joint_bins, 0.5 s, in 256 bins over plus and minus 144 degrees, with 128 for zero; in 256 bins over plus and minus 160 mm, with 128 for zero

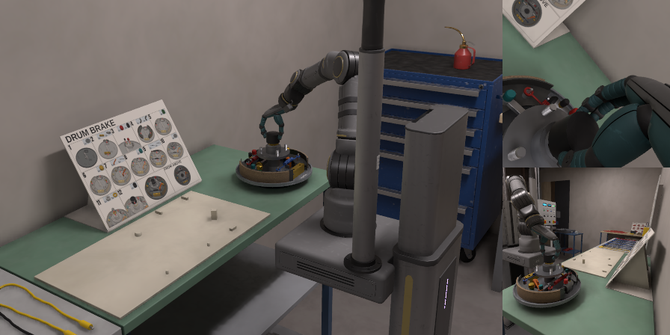R joints 74 20 38 100 20 37 -57, 465 -246 1014, 0 -1 -100, 100 5 0, 37, tips 12 13 104, 20 62 105, 5 63 105. Torso joints 548. Base. Camera -596 1320 1689, 55 -74 -38, -81 -58 -3

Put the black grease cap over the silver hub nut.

128 129 128 129 128 127 128 71 128 128 128 128 128 128 128 128 128 128 128 128 128
